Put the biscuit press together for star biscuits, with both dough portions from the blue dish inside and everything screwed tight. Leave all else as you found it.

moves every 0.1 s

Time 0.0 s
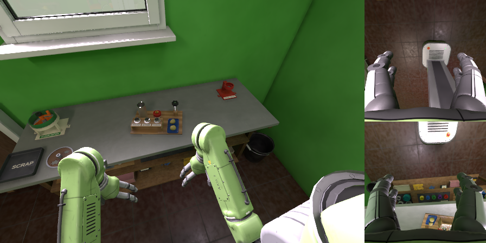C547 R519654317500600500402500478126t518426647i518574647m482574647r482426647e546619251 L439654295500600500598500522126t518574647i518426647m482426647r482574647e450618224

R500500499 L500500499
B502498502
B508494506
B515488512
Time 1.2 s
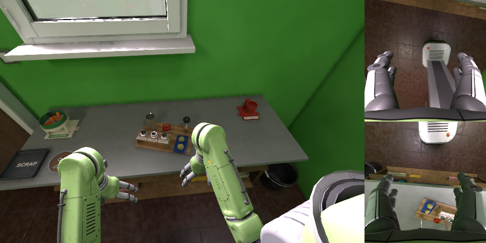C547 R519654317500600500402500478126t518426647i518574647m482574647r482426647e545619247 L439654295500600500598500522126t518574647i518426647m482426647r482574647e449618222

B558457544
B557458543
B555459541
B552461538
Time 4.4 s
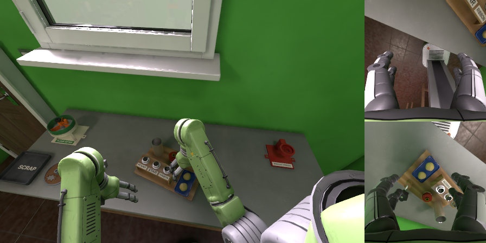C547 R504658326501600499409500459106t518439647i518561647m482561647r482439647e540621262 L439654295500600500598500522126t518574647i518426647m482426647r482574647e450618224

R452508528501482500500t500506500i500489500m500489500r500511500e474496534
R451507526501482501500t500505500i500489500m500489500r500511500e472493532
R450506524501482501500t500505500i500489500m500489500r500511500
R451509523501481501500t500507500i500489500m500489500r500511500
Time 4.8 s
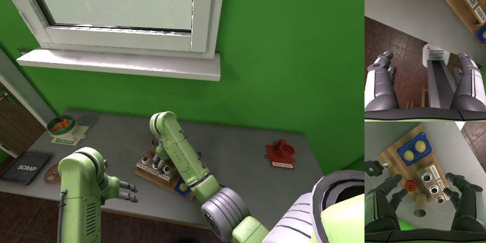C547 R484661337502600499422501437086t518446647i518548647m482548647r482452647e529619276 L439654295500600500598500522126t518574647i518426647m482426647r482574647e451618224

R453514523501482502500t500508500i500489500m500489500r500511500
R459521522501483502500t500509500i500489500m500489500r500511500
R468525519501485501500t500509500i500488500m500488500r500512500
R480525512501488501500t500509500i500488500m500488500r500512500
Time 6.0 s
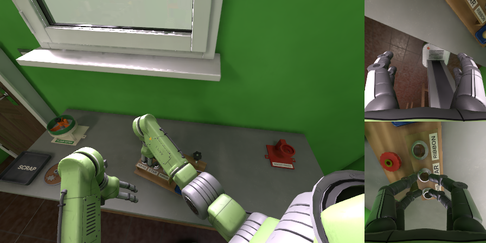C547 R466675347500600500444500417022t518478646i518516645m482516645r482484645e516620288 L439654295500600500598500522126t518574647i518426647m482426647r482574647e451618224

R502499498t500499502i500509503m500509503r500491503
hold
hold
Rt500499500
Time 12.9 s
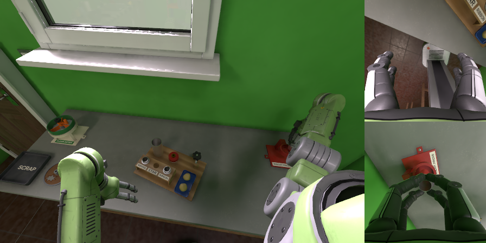C547 R640663365500600500462500408000t519493646i518509646m482510646r482490646e591600305 L438654295500600500598500522126t518574647i518426647m482426647r482574647e450618223

R498519501
R498525500
R499523500
R499520499
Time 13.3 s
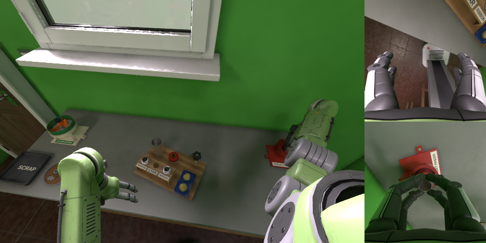C547 R640673365500600500462499408000t519493646i518509646m482510646r482490646e591603306 L438654295500600500598500522126t518574647i518426647m482426647r482574647e450618223

R499516499
R499511499
R499508498
Rt499501499i500496498m500495498r500505498
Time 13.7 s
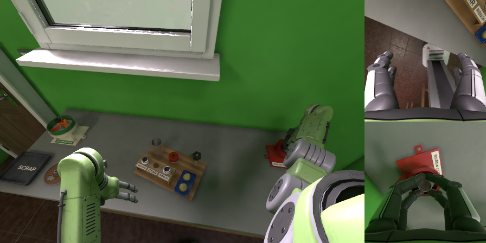C547 R640679366500600500462500408000t519493646i518509646m482510646r482490646e591605307 L438654295500600500598500522126t518574647i518426647m482426647r482574647e450618223

Rt499494500i500504499m500502499r500498499
R499498499t499490500i500509500m500507500r500493500
Rt499490501i500510501m500508501r500492500
Rt500492501i500509501m500508501r500492501
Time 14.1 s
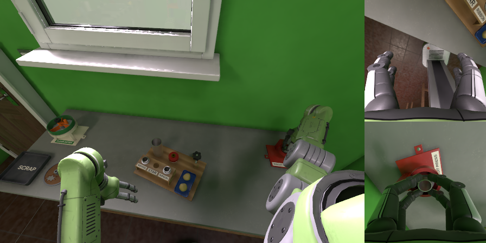C547 R640679366500600500462500408010t518487645i518513645m482513645r482487646e591605307 L438654295500600500598500522126t518574647i518426647m482426647r482574647e450618223

Rt500492501i500509501m500508501r500492501
Rt500491502i500510502m500509502r500492502
Rt500490502m500510502r500491502
Rt500490503i500511503m500511503r500490503
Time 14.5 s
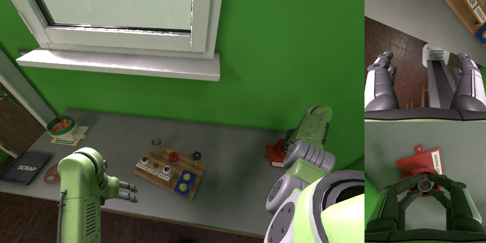C547 R640679366500600500462500408011t518486644i518513644m482513645r482487645e591605306 L438654295500600500598500522126t518574647i518426647m482426647r482574647e450618223

R499498498t500489504i500512504m500512503r500489503
Rt501488504i500513504m500513503r500488503
Ri500515504m500514504r500487503
Rt501487505i500516504m500515504r500486504
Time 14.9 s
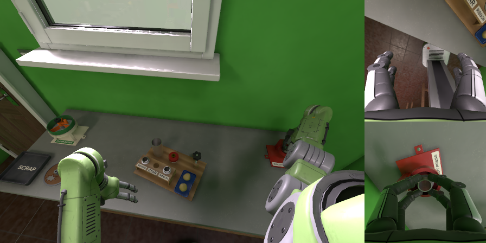C547 R640679365501600500462500408011t518486645i518513645m482513645r482486645e591605306 L438654295500600500598500522126t518574647i518426647m482426647r482574647e450618223

Rt501486505i500517504m500516504r500485504
R499494498t501485505i500518504m500517504r500484504
R498486498t501484505i500519504m500518504r500483504
R491479499t501479504i500525504m500524504r500477503
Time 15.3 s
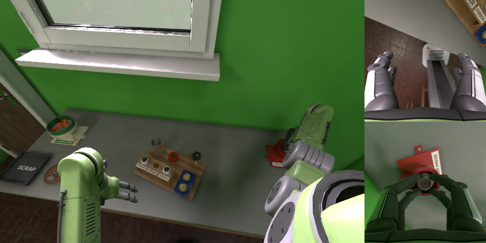C547 R640676365501600500462500408031t518477649i518524648m482523648r482477648e590605305 L438654295500600500598500522126t518574647i518426647m482426647r482574647e450618223

R479478499500499501500t501473501i500529501m500528501r500472501
R464484500t500489498i500510498m500511498r500488498
R452485502t500494498i500505498m500506498r500493498
R445486503r500499499
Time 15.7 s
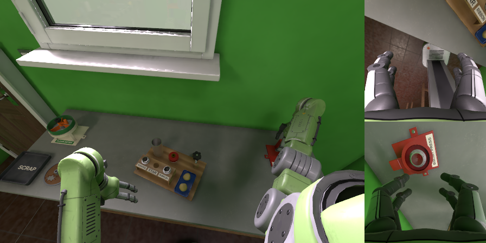C547 R624669367500600500462500407064t519460647i518540647m482540647r482460647e582609303 L438654295500600500598500522126t518574647i518426647m482426647r482574647e450618224

R443487503t500500499
R442488502
R442489502
R442490502
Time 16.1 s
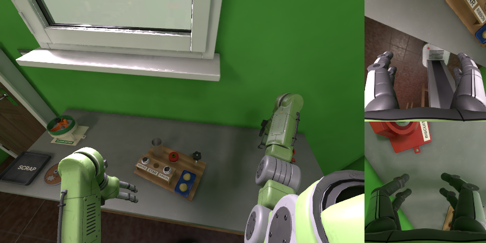C547 R601665368500600500463500407064t519460647i518540647m482541647r482460647e570613299 L439654295500600500598500522126t518574647i518426647m482426647r482574647e450618223

R442490502m500499500
R441491503
R441492503
R442493502
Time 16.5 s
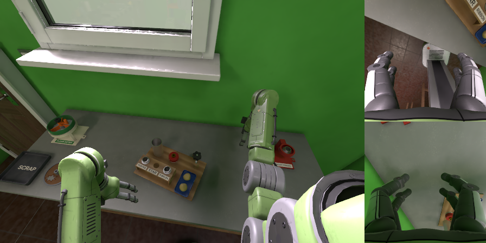C547 R577661369500600500462500407064t519460647i518540647m482540647r482460647e559615297 L439654295500600500598500522126t518574647i518426647m482426647r482574647e450618224

R442495501
R442499501
R443504500
R443507500
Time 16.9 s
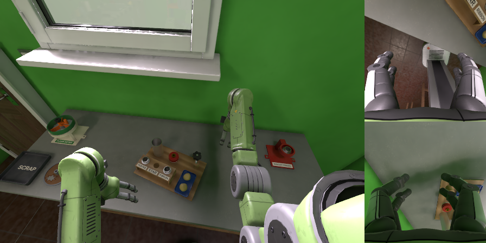C547 R554662370500600500462500407064t519460647i518540647m482540647r482460647e550617295 L439654295500600500598500522126t518574647i518426647m482426647r482574647e450618224

R443506501
R442504501
R442503501
R443502501
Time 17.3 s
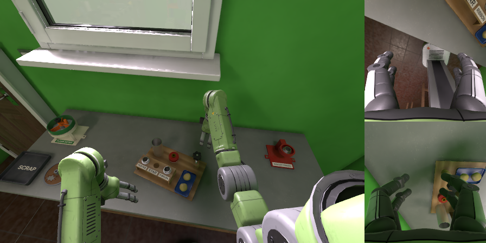C547 R530664371500600500462500407064t519460647i518540647m482540647r482460647e541619296 L439654295500600500598500522126t518574647i518426647m482426647r482574647e450618223

R443500502
R443500502
R442500502
R443500502
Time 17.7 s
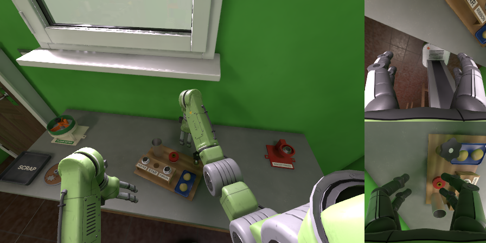C547 R506664372500600499462500407064t519460647i518540647m482540647r482460647e531618300 L439654295500600500598500522126t518574647i518426647m482426647r482574647e451618223

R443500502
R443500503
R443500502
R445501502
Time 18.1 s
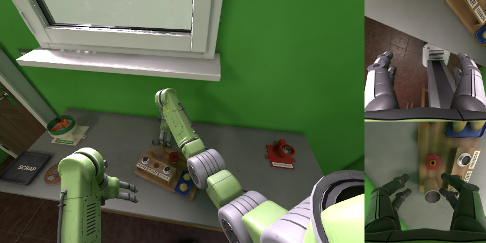C547 R482665373501600499462499407064t519460647i518540647m482540647r482460647e519614305 L439654295500600500598500522126t518574647i518426647m482426647r482574647e451618223

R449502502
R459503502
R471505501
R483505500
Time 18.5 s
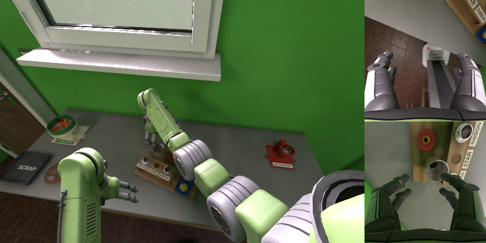C547 R467667374501600499462499407064t519460647i518540647m482540647r482460647e509609309 L439654295500600500598500522126t518574647i518426647m482426647r482574647e451618223

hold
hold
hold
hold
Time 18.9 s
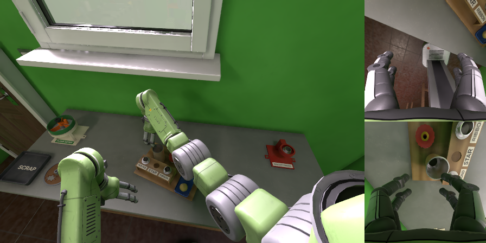C547 R465667374500600500462500407064t519460647i518540647m482540647r482460647e508608310 L439654295500600500598500522126t518574647i518426647m482426647r482574647e451618223

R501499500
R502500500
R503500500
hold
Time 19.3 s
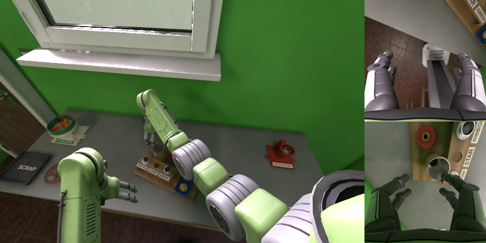C547 R466667374500600500462500407064t519460647i518540647m482540647r482460647e508608310 L439654295500600500598500522126t518574647i518426647m482426647r482574647e451618223

hold
R502499498501499500500
R503497492501497500500
R504496485500495500500
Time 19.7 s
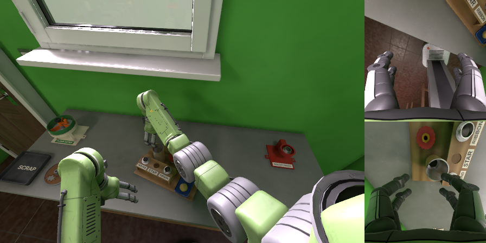C547 R467667372500600501465500406064t519460647i518540647m482540647r482460647e509610308 L439654295500600500598500522126t518574647i518426647m482426647r482574647e451618223

R506497480500493500500
R506498479500492500500
R505501482500493500500
R503503487499495500500
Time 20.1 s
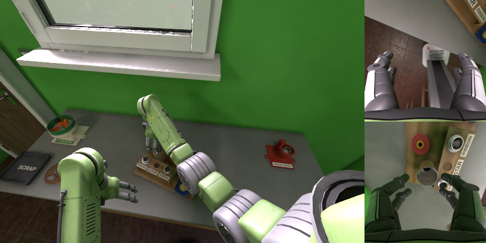C547 R468667365500600501474501403064t519460647i518540647m482540647r482460647e512615302 L439654295500600500598500522126t518574647i518426647m482426647r482574647e451618224

R502503493
hold
hold
hold
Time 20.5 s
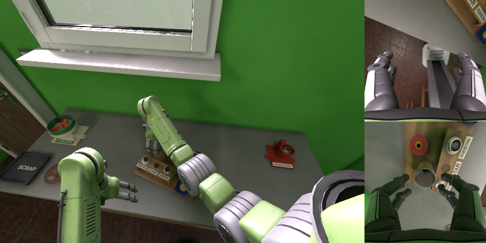C547 R469667364500600500476500403064t519460647i518540647m482540647r482460647e512616301 L439654295500600500598500522126t518574647i518426647m482426647r482574647e451618223

R501509499
R501518499
R501523499
R500521500501500500500t500503500i500497500m500497500r500503500
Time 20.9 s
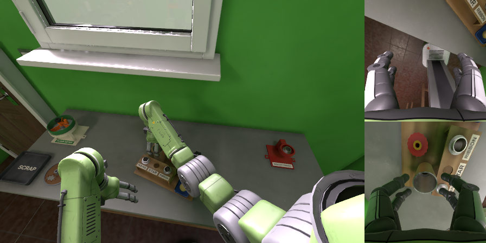C547 R469675364500600500476500403064t519460647i518540647m482540647r482460647e512618301 L439654295500600500598500522126t518574647i518426647m482426647r482574647e451618223

R501520499t500505500i500495500m500495500r500505500
R501517499m500495500
R501511499t500505500i500495500m500495500r500505500
R501505499t500505500i500495500m500495500r500505500
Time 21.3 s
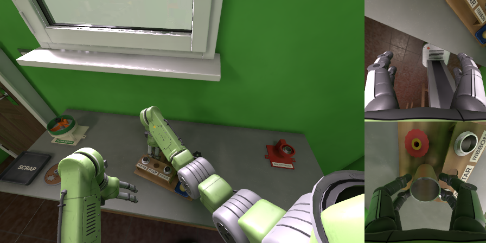C547 R468681364500600500476500403053t519466647i518535647m482534647r482465647e512620301 L439654295500600500598500522126t518574647i518426647m482426647r482574647e451618223

Rt500505500i500494500m500495500r500505500
Rt500505500i500494500m500494500r500506500
Rt500505500i500494500m500494500r500506500
Rt499500500i500498500m500499500r500506500
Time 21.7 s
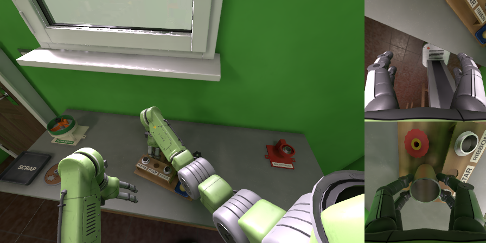C547 R469681364500600500476500403044t519470647i518530647m482531647r482470647e512620301 L439654295500600500598500522126t518574647i518426647m482426647r482574647e451618223

Rt500508498i500487497m500487497r500512497
Rt500517494i500475491m500475491r500524491
Rt500525491i500465486m500465486r500534486
hold
R500498499t499522492
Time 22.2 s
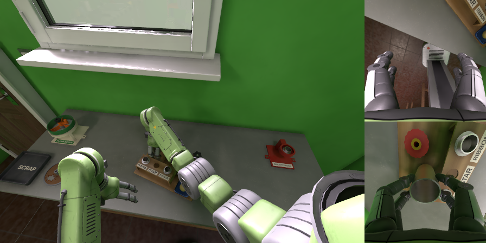C547 R468681364500600500476500403039t519473646i518528646m482529646r482471646e512621300 L439654295500600500598500522126t518574647i518426647m482426647r482574647e451618223

Ri500468487
hold
hold
R501489499
R502479499500499500500
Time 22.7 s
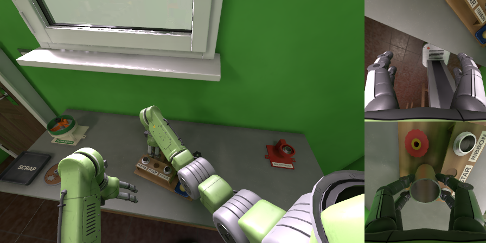C547 R468679364500600500476500403039t519473646i518528646m482529646r482471646e512620300 L439654295500600500598500522126t518574647i518426647m482426647r482574647e451618223

R507470500500497500500
R515466501500493500500
R528463502500490500500
R539464503500488500500
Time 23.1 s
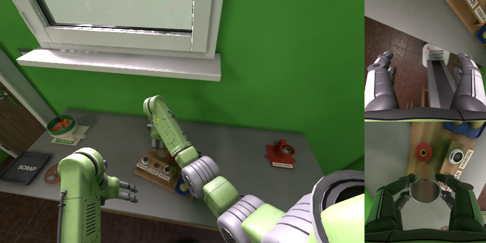C547 R476665365500600501486501401039t519473646i518528646m482529646r482471646e516617300 L439654295500600500598500522126t518574647i518426647m482426647r482574647e451618223

R547468504499487499500
R550471504499486499500
R552474504500486499500
R552476503500486500500
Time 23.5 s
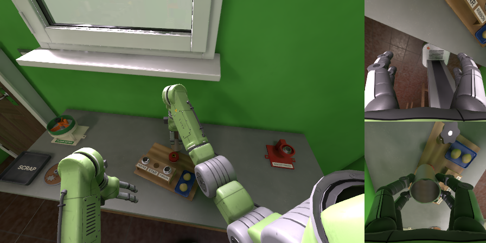C547 R496654367499600501506501400039t519473646i518528646m482529646r482471646e524613299 L439654295500600500598500522126t518574647i518426647m482426647r482574647e451618223

R553478502499486499500
R555481501499486499500
R556484499500486499500
R556486499500486499500
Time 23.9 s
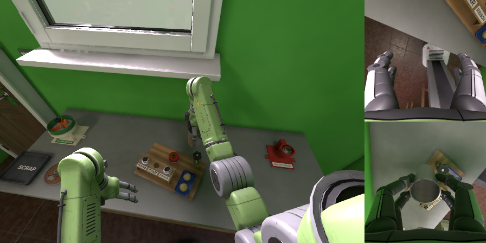C547 R518647368499600501525501403039t519473646i518528646m482529646r482471646e534608296 L439654295500600500598500522126t518574647i518426647m482426647r482574647e451618223

R556488498500487499500
R557491498499487499500
R557494497499486499500
R556495497500486499500
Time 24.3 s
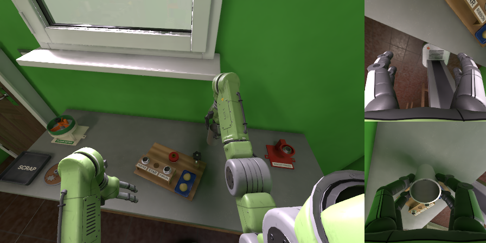C547 R541643367500600500544500410039t519473646i518528646m482529646r482471646e543604294 L439654295500600500598500522126t518574647i518426647m482426647r482574647e450618223

R556497497500487500500
R556498497500487500500
R556500497500487499500
R556502497500486499500
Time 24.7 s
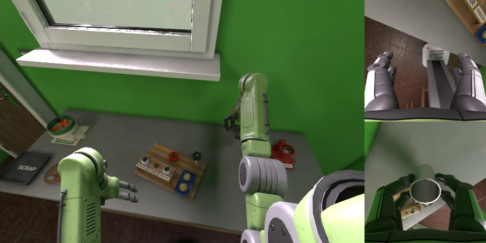C547 R564643367500600500560500420039t519473646i518528646m482529646r482471646e552601293 L439654295500600500598500522126t518574647i518426647m482426647r482574647e450618223

R556503498500486499500
R555503498500487499500
R555504498501487499500
R555504498501487499500
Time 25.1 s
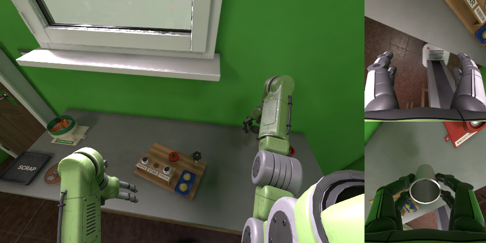C547 R588646366500600500574500433039t519473646i518528646m482529646r482471646e561599295 L439654295500600500598500522126t518574647i518426647m482426647r482574647e450618223

R555505497500487500500
R555506498500486500500
R554507498501486499500e527499511
R554507498501487499500e528500511
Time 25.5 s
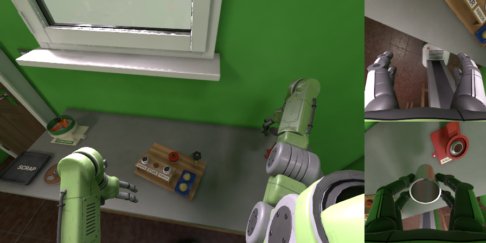C547 R610648366499600500586501449039t519473646i518528646m482529646r482471646e572596299 L439653295500600500598500522126t518574647i518426647m482426647r482574647e450617223

R554508498501487499500
R554508498501487499500
R550509498501488499500
R544509499500489499500
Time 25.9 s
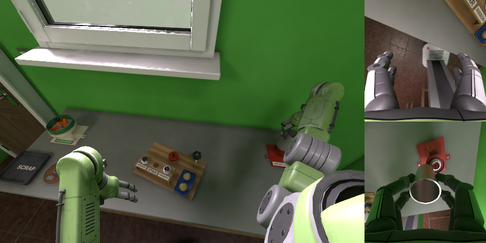C547 R632652365499600500594501465039t519473646i518528646m482529646r482471646e584593303 L438653295500600500598500522126t518574647i518426647m482426647r482574647e450617223

R533510499500491499500
R521509499501493499500
R509505499
hold
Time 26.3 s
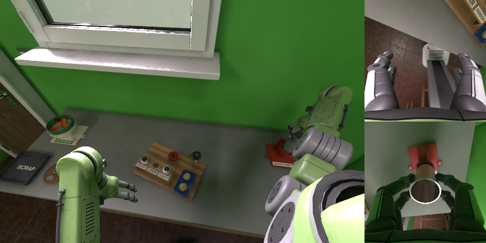C547 R640656365499600500596501473039t519473646i518528646m482529646r482471646e591591306 L438653295500600500598500522126t518574647i518426647m482426647r482574647e450617223

R498498499
hold
hold
hold
R499499499
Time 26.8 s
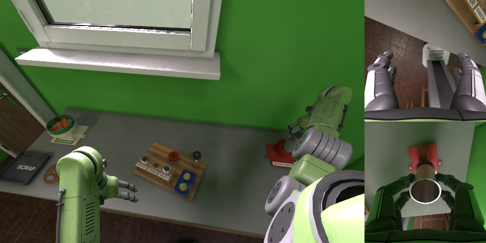C547 R640656365500600500596500473039t519473646i518528646m482529646r482471646e591591306 L438653295500600500598500522126t518574647i518426647m482426647r482574647e450617223

R498499499
hold
hold
R498498498
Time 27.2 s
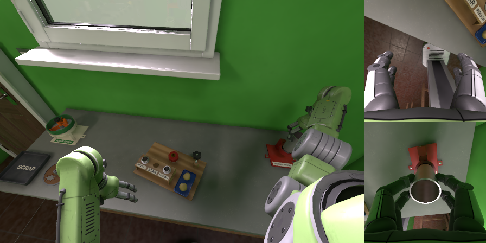C547 R640656366500600500596500473039t519473646i518528646m482529646r482471646e591591306 L438653295500600500598500522126t518574647i518426647m482426647r482574647e450617223

hold
R499499498
R499501499
R499503499e500506501
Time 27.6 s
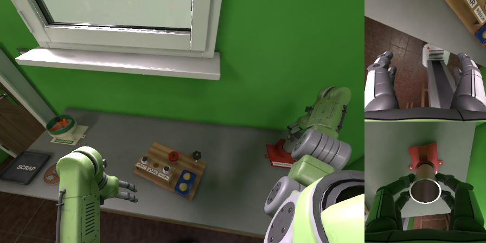C547 R640656365500600500596500473039t519473646i518528646m482529646r482471646e591592306 L438653295500600500598500522126t518574647i518426647m482426647r482574647e450617223

R499503499e500510501 Le500499501
R499503499
R499502499
R499503498
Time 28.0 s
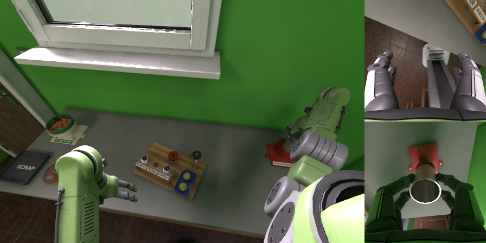C547 R640657366500600500596500473039t519473646i518528646m482529646r482471646e591594306 L438652295500600500598500522126t518574647i518426647m482426647r482574647e450616223

R499504498
R499498498
R498497498
hold
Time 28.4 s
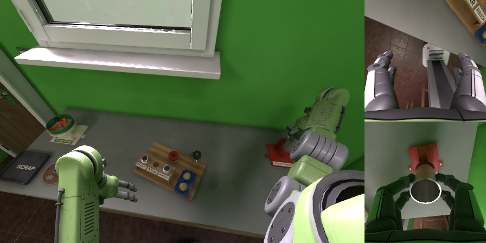C547 R640658366500600500596500473039t519473646i518528646m482529646r482472646e591594306 L438652295500600500598500522126t518574647i518426647m482426647r482574647e450616223

hold
hold
hold
R498498498500522500500e500511500
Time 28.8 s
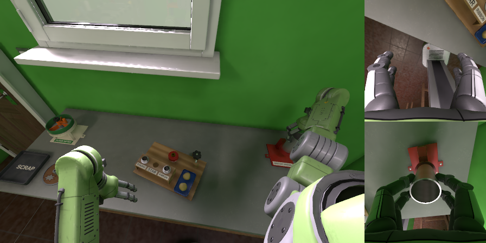C547 R640658366500600500596500470039t519473646i518528646m482529646r482472646e590594306 L438652295500600500598500522126t518574647i518426647m482426647r482574647e450616223

R498498498500545500500
R498498498500556500500
R498498498500557500500
R498498498500557500500
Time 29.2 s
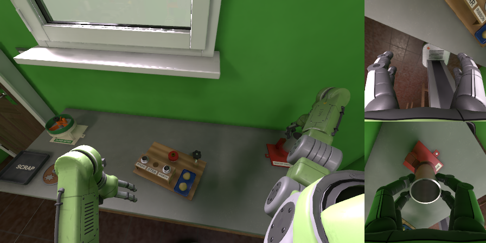C547 R640657366500600500548500412039t519473646i518528646m482529646r482472646e590599306 L438651295500600500598500522126t518574647i518426647m482426647r482574647e449616223

R498498498500557500500
R498498498500557499500
R498498499500557499500
R498498499500557500500
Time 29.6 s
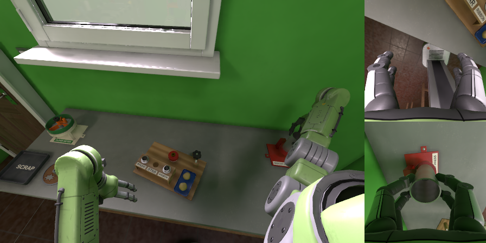C547 R640658366500600500470500405039t519473646i518528646m482529646r482472646e591602306 L438651295500600500598500522126t518574647i518426647m482426647r482574647e450616223

R499498499500556500500
R499498499500557500500
R499498499500556500500
R499498499500556500500
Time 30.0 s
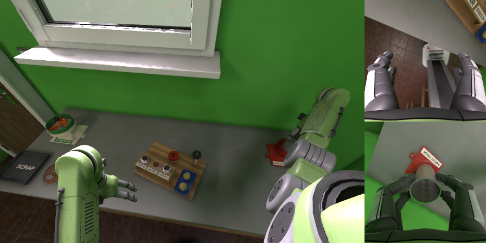C547 R640658366500600500410500456039t519473646i518528646m482529646r482472646e591604307 L438651295500600500598500522126t518574647i518426647m482426647r482574647e450616224

R499498499500556500500
R499498499500556500500
R499498499500556500500
R499498499500556500500
